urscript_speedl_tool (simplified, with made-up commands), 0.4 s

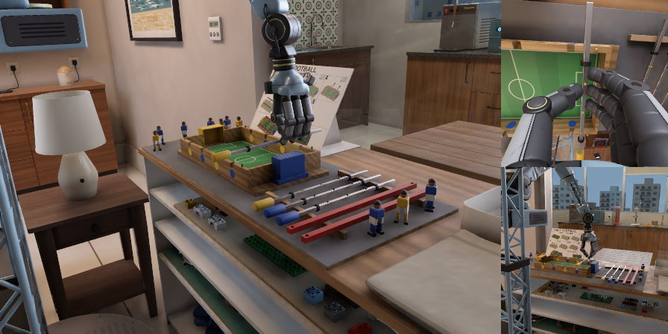R 91 298 1129, 4 100 -6, 53 -7 -84, 2, tips 0 -14 175, 30 11 177, 0 11 178, -30 11 178. Base. Camera 420, -2 32 95, 100 6 0

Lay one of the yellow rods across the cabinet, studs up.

speedl(in_tool([-0.017, -0.240, 0.010, -0.01, 0.01, 0.00]), a=5)
rq_move(255)
set_thumb([0.000, 0.000, 0.000])
set_index([0.000, 0.000, 0.000])
set_middle([0.000, 0.000, 0.000])
set_ring([0.000, 0.000, 0.000])
set_base([0.000, 0.000, 0.000])
